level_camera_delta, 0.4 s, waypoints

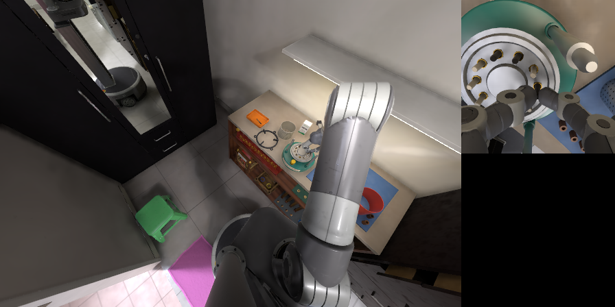R 467 790 452, 0 100 0, 100 0 -9, 0, tips 0 -14 175, 30 99 175, 0 10 178, -30 99 175. Base. Camera 906, 0 88 48, 100 0 0

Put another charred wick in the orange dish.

R500493500500500500499t500518492i500499499m500473486r500498500 B500500500
